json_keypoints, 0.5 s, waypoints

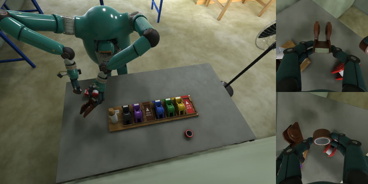R 415 -226 160, 42 -10 -90, -84 -43 -34, 44, tips 0 -31 145, 12 30 147, -12 31 147. L 510 -126 143, 45 -50 -74, -74 -67 0, 38, tips 0 28 145, 12 -28 146, -12 -28 146. Base. Camera 909 72 879, -49 11 -87, 18 98 3
{"right": {"points": [365.0, -214.6, 268.0, 442.4, -212.5, 170.8, 388.5, -240.0, 148.7], "thumb": [0.0, -31.3, 145.2], "index": [11.5, 29.7, 146.5], "middle": [-11.5, 30.6, 146.7]}, "left": {"points": [455.6, -66.3, 231.5, 488.1, -145.9, 142.9, 531.3, -106.6, 142.7], "thumb": [0.0, 27.9, 145.1], "index": [11.5, -27.6, 146.2], "middle": [-11.5, -27.6, 146.1]}, "base": [0.0, 0.0, 0.000]}

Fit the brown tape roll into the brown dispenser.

{"right": {"points": [414.4, -290.0, 245.8, 503.5, -265.6, 165.2, 488.3, -310.5, 150.2], "thumb": [0.0, -13.2, 140.2], "index": [11.5, 15.7, 143.5], "middle": [-11.5, 14.6, 142.7]}, "left": {"points": [459.9, -95.5, 137.2, 502.0, -168.6, 49.1, 532.7, -137.8, 49.0], "thumb": [0.0, 5.4, 137.8], "index": [11.5, -8.3, 140.4], "middle": [-11.5, -8.8, 141.0]}, "base": [0.1, -0.2, 0.000]}
